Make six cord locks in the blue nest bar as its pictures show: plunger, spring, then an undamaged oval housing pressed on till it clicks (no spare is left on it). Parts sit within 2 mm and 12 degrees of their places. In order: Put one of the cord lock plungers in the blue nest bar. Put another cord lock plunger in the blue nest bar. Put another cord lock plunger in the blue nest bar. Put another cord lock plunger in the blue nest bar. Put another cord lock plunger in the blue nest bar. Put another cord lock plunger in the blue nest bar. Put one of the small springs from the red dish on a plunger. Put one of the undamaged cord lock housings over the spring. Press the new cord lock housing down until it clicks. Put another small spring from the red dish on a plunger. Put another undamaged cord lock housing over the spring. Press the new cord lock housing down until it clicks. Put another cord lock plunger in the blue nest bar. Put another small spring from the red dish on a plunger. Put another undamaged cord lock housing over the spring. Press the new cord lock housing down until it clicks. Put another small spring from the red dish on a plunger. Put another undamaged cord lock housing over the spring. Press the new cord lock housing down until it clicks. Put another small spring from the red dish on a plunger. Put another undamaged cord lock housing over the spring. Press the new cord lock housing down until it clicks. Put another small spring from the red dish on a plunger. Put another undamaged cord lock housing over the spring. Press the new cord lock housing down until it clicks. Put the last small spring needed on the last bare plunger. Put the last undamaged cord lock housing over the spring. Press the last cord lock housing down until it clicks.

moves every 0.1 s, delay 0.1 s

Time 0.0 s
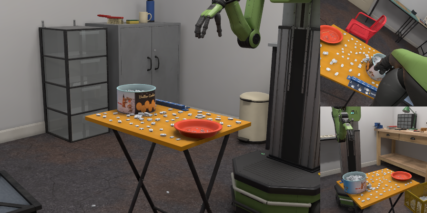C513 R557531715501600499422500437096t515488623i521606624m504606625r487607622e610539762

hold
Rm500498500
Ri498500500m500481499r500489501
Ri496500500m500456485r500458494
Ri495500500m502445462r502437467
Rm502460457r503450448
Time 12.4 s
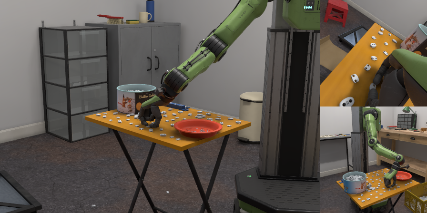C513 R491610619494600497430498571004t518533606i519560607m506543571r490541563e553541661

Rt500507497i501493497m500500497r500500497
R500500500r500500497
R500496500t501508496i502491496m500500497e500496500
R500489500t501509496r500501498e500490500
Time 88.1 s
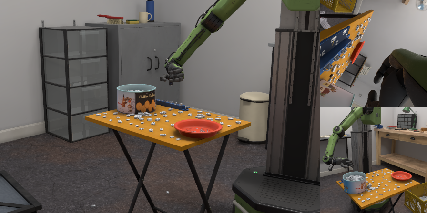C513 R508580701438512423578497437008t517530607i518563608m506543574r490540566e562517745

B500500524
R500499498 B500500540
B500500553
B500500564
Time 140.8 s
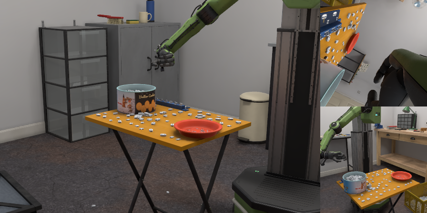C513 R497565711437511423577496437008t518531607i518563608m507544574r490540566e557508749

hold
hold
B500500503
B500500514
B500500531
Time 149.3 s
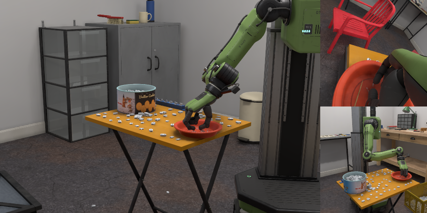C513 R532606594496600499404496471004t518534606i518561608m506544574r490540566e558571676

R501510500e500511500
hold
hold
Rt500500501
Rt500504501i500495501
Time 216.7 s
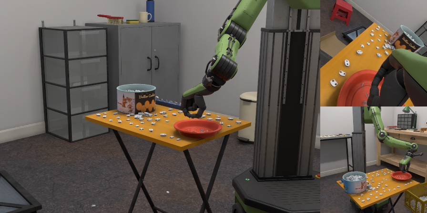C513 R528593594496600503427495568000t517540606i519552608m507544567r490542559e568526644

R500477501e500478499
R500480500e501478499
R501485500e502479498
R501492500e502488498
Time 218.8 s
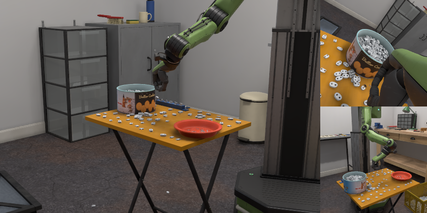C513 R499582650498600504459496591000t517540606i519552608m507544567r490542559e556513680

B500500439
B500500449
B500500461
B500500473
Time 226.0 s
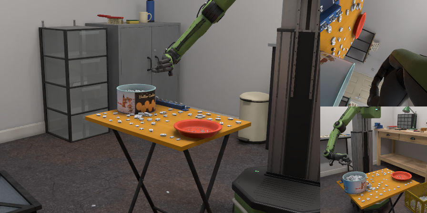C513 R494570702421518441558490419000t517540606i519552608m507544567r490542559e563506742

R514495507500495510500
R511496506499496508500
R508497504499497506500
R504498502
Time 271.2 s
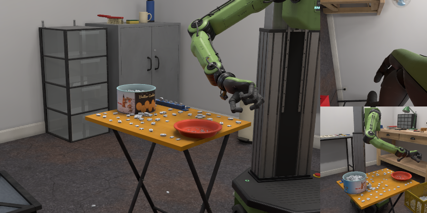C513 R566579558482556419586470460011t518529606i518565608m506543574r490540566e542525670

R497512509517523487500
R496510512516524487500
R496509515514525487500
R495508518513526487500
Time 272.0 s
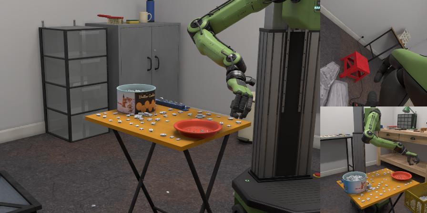C513 R562589572473592470520475405011t518529606i518565608m506543574r490540566e542525673

R494507532507530490500
R494506534505530490500
R494506536504530491500
R494507538503530492500
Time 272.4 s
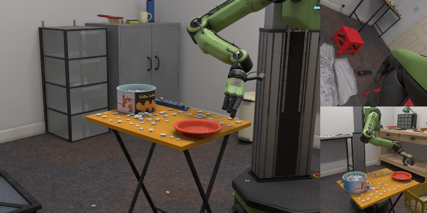C513 R560591586480597490474485405011t518529606i518565608m506543574r490540566e541524676

R495508540502531493500
R496507541501531493500
R497507543500532494500
R497507544500532495500
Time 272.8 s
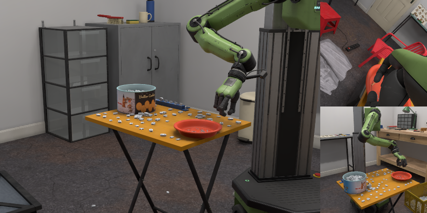C513 R558594602489599500434492425011t518529606i518565608m506543574r490540566e541523681

R498508545499532496500
R499507545498532497500
R500507546498532498500
R501508547497532499500
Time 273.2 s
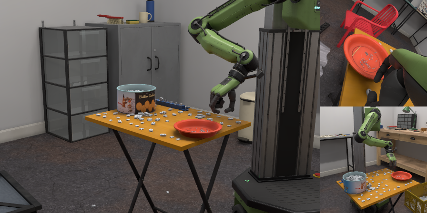C513 R557597621496600501407496464011t518529606i518565608m506543574r490540566e544525689

R502508548497532500500
R503508548497531501500
R504508546497530501500
R505508542497527502500
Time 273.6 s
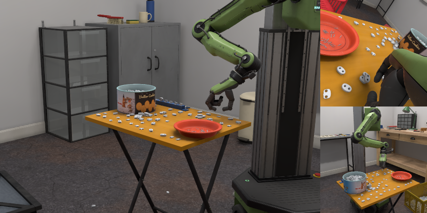C513 R558600642496600497401496510011t518529606i518565608m506543574r490540566e550527699

R505506531498520502500
R503503519499513501500
R502502509
R501501503500502500500
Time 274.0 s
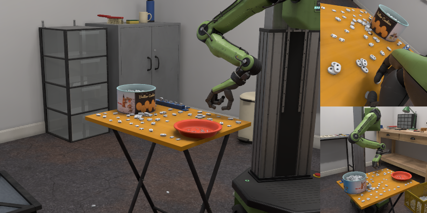C513 R560603655492600495409495540011t518529606i518565608m506543574r490540566e555529707

hold
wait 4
R500500499
hold
hold
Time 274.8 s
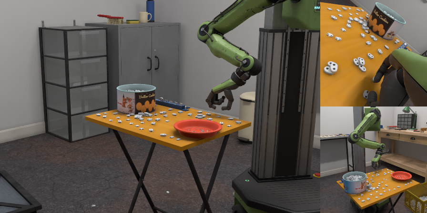C513 R560603656492600495409495542011t518529606i518565608m506543574r490540566e556529707

hold
R500500500
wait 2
R500503499
R500509499e500509500
R501516500e500517500
R501518500e499520500
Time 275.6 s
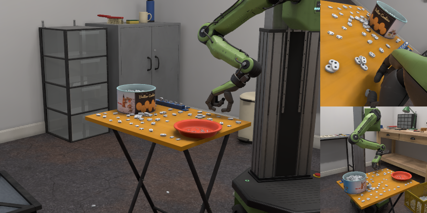C513 R560606655492600495409495542011t518529606i518565608m506543574r490540566e556531707

R500514500e499515500
R500507500e500507500
hold
hold
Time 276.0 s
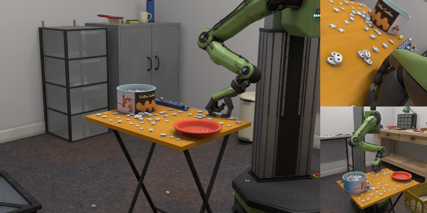C513 R560610655492600495409495542010t518529606i518565608m506543574r490540566e556537707

Rt499499501
Rt499498501
hold
Rt499504501i500495500
R499499500t500503501
Rt500503501i501495500
R499499500t500502500
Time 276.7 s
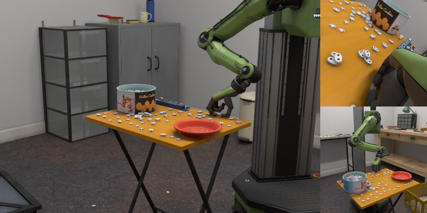C513 R560610655492600495409495542006t517532606i518561608m506543574r490540566e556537707

Rt500502500
Rt500500499i500499499
Rt501505497i501493497m500500498r500500498
Rt501508495i501490495m500500497r500500497
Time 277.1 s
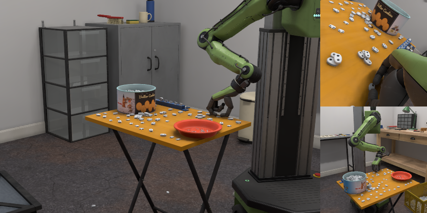C513 R560610655492600495409495542004t517533606i519559607m506543574r490540566e556537707

Rt501506497i501493497m500500497r500500497
Rt500506497m500500497r500500497
Rt500505498m500500497r500500497
Rt500504498i501494498m500500497r500500497
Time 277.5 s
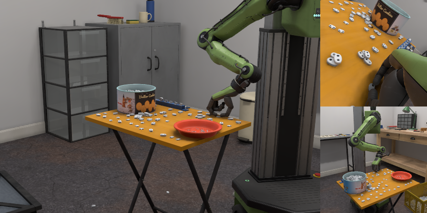C513 R560610655492600495409495542003t518533606i518559608m507543570r490540562e556537707

Ri501495498m500500497r500500497
Rt500503498m500500497r500501497
Ri501496498m500500497
R500499500t500502499i501497498m500501499r500502499
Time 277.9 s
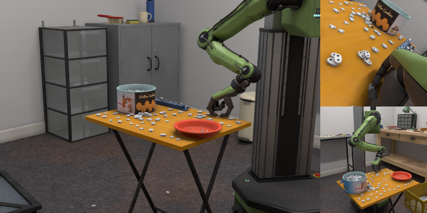C513 R560610655492600495409495542003t518533606i518559608m507543566r490541558e556537707

R500493500t500501499i500497498r500501501e500493500
R500486500m500500502r500500502e500486500
R500484500m500500502e500483500
R500488500m500500502e499487500
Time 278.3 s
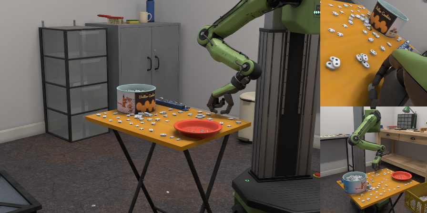C513 R560606655492600495409495542004t518533607i518559608m507544566r490542559e556534707

hold
Rt500502499
R500500500
R500499500
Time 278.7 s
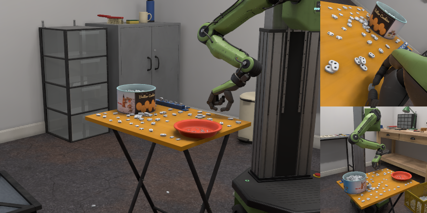C513 R560604655492600495409495542004t518533607i518559608m507544567r490542559e556531707

hold
R500498500m500500499
R500493500e500494500
R500485500t500502498e500485500
R500478500e500478500
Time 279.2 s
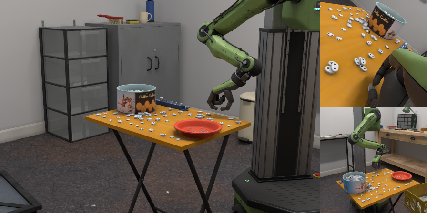C513 R560603655492600495409495542004t518533607i518559608m507544567r490542559e555530707

R500474500i501496498e498475500
R499473500e498475500
R499476500t500503498r500500499e499477500
R500483500m500500499r500501499e501481500
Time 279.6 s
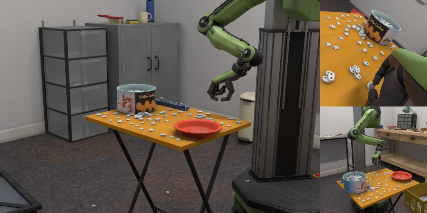C513 R560592655492600495409494541004t518533606i518559608m507544566r490542559e555520707

R500491500
R500497500500500500500
R500500500
hold
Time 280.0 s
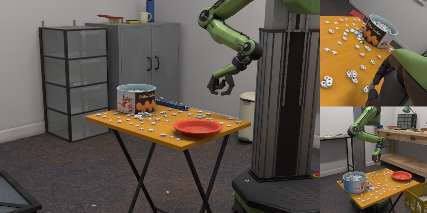C513 R560588655492600495409495541004t518533606i518559608m507544566r490542558e555515707

hold
hold
B500500496
B500500487
B500500475
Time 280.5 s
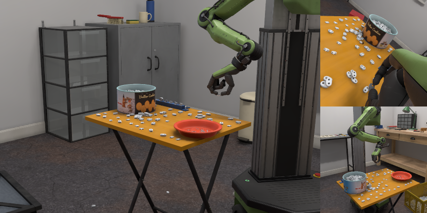C513 R560588656492600495409495542004t518533606i518559608m507544566r490542558e555515707

B500500464
R500500501 B500500454
B500500445
B500500437
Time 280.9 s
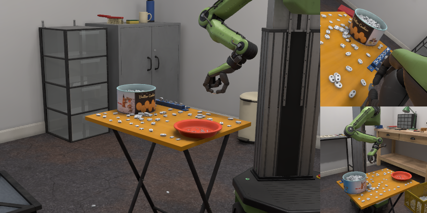C513 R556588667491600496415495552004t518533606i518559608m507544566r490542558e557515717

R500499501 B500500430
B500500425
B500500421
R500500500 B500500419
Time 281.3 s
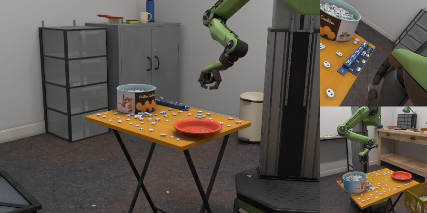C513 R553588688491600498428494569004t518533606i518559608m507544566r490542558e564514736

B500500419
B500500421
Rt499502499i501495498r500500499 B500500423
B500500427
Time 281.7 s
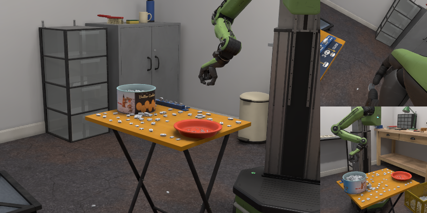C513 R554588712491600500446495584004t518533606i518559608m507544566r490542558e576514756

B500500434
B500500441
Rt500502499i500497498r500500501 B500500450
Rt500501499m500500501 B500500460
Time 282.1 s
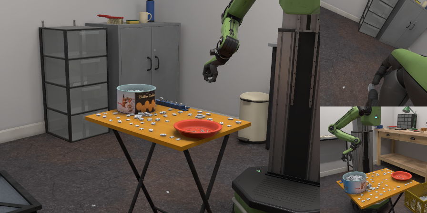C513 R559588731491600502463495593004t517533607i519558608m507544566r490542557e590514770

Rr500499502 B500500471
R499500499m500500502r500499502 B500500481
hold
hold
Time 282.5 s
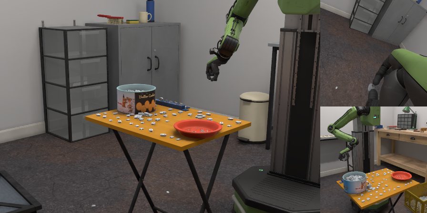C513 R562588738491600503470495595004t517533607i518558608m507544567r490541560e597514776

R500499499
hold
hold
hold
R496501497500497500500
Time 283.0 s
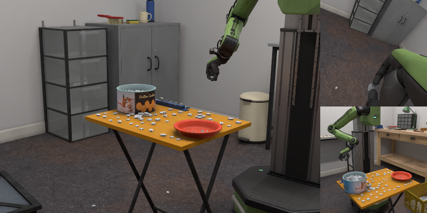C513 R562588738491600503470494595004t517533607i518558608m507544567r490541560e597515776

R491501494499494499500
R485502490499491499500
R480502488498488499500
R475502485498485499500
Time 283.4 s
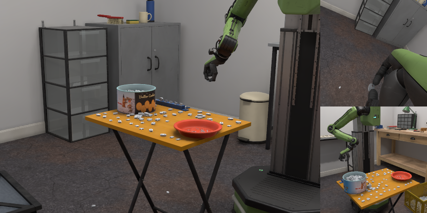C513 R559588735492600501463496593004t517533607i518558608m507544567r490541560e595515775

R472502483498482499500
R471502482499481499500
R473503482499481499500
R474503483499481499500
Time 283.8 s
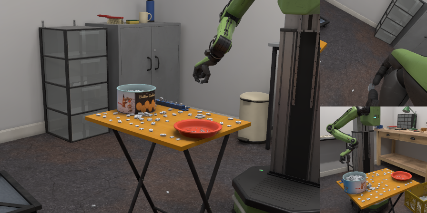C513 R547589728494600497441499581004t517533607i518558608m507544567r490541560e587514774

R474502484499480500500
R476502485499481500500
R477502485499481500500
R478502485500481500500
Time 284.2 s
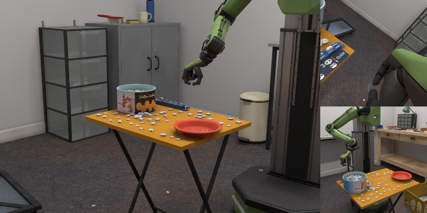C513 R536591722497600495421500561004t517533607i518558608m507544567r490541560e581512773

R480502486500481500500t500502498
R481502487500481500500
R482501488500481501500
R483501489501481501500m500500499r500500499
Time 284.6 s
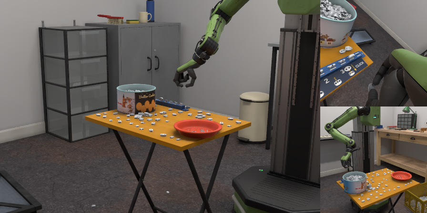C513 R528592716498600494407500536004t517533606i518559608m507544567r490541560e576510772

R484502489501482501500i501496498
R485502490500482501500
R486501491500482502500m500500499r500501499
R487502492501483502500t499502498
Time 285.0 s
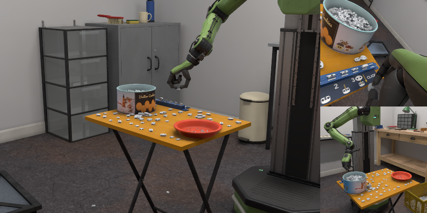C513 R521593711498600495400499509004t517533606i518559608m507544567r490541559e572508771

R488502492501483502500
R489502492501483502500
R489501493501483503500
R490501494501483503500
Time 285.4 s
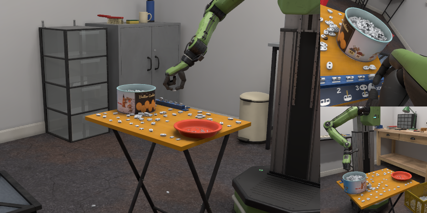C513 R516594708497600496401496484003t517533606i518559608m507544566r490542558e569506771

R491501494500483503500
R492501495500483503500
R492501496501484504500
R492501496501484504500
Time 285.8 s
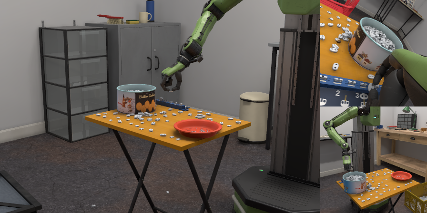C513 R512594706493600496409492459003t517533606i518559608m507544566r490542558e567505770

R493501496500484505500
R493500497500484505500
R494500498500485505500
R495500498500485506500
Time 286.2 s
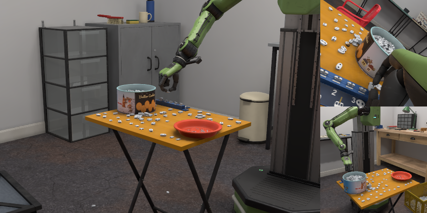C513 R508595704488599495422487439003t517533606i518559608m507544566r490542558e566504770

R495500498500485506500
R495499499499485507500
R495499500499485507500
R495499500499486508500
